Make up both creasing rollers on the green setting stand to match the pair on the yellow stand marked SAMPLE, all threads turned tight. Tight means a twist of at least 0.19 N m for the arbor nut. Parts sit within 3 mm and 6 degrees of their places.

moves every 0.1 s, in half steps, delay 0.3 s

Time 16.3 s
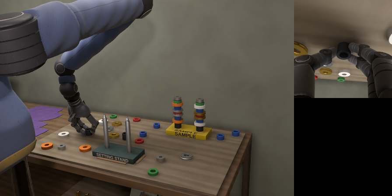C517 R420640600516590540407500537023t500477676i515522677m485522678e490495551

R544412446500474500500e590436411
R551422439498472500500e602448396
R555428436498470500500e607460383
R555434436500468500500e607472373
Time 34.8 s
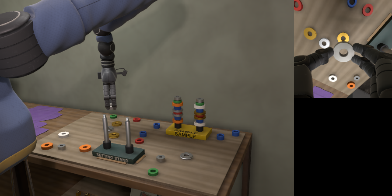C517 R454606588500600501509501400041t500468676i515531678m485531678e524473514

R538470403
R539476400
R537478401496502501500e542500404
R537484399e541504400
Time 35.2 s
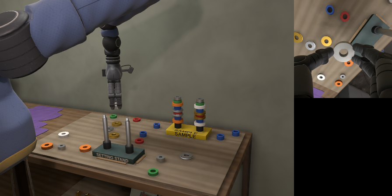C517 R463599567500600501508501400041t500468676i515531678m485531678e536469494

R535492408498502498500e540514404
R525510432e530522435
R513522461
R503516485
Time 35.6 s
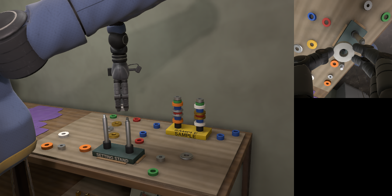C517 R472595546500600501507501400041t500468676i515531678m485531678e545470472

hold
hold
hold
hold
